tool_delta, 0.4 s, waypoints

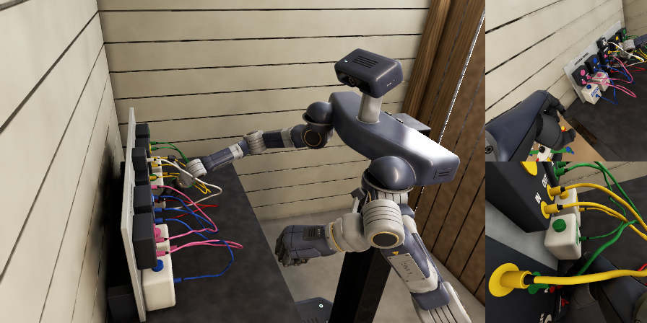R -333 881 1170, -69 62 -38, -11 43 90, 2, tips 11 35 124, 16 59 126, 7 45 63, -10 43 56, -22 42 51. L 120 573 552, -17 96 21, 96 22 -20, 12, tips 15 -28 124, 16 -66 125, 6 -44 75, -10 -40 66, -21 -39 59. Base. Camera 1014, 1 51 86, 100 -2 0

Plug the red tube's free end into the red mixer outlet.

R503498502500500500498t507526489i505473488m500500501r500500500l501500501 L499499500500500500499t500500500i500500500m500500500r500500499l501500499 B500500500
